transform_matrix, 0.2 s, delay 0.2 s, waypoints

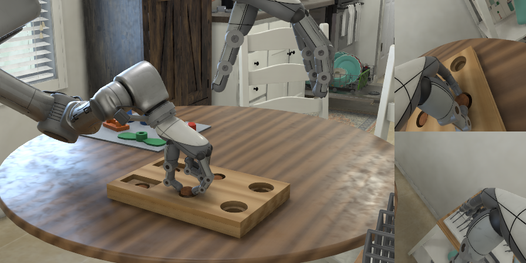R 562 -412 329, -1 0 -100, 87 -50 -1, 104, tips 9 -10 133, 25 112 135, 7 113 135, -11 113 131. L 580 -68 39, 0 0 -100, -72 69 0, 11, tips 16 -31 122, 18 -67 123, 7 -49 68, -11 -46 60. Base. Camera 242 -993 470, 34 89 -30, 93 -36 -1
right matrix: 0.500 0.866 -0.006 0.562 0.866 -0.500 0.002 -0.412 -0.001 -0.006 -1.000 0.329; gripper: 0.104; thumb: 0.009 -0.010 0.133; index: 0.025 0.112 0.135; middle: 0.007 0.113 0.135; ring: -0.011 0.113 0.131
left matrix: -0.690 -0.724 0.000 0.580 -0.724 0.690 0.003 -0.068 -0.002 0.002 -1.000 0.039; gripper: 0.011; thumb: 0.016 -0.031 0.122; index: 0.018 -0.067 0.123; middle: 0.007 -0.049 0.068; ring: -0.011 -0.046 0.060
base: 0.000 0.000 0.000

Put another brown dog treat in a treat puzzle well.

right matrix: 0.500 0.866 -0.006 0.562 0.866 -0.500 0.001 -0.411 -0.002 -0.005 -1.000 0.329
left matrix: -0.691 -0.723 -0.003 0.580 -0.723 0.691 0.004 -0.068 -0.001 0.005 -1.000 0.038; gripper: 0.009; index: 0.019 -0.066 0.123; middle: 0.007 -0.048 0.068
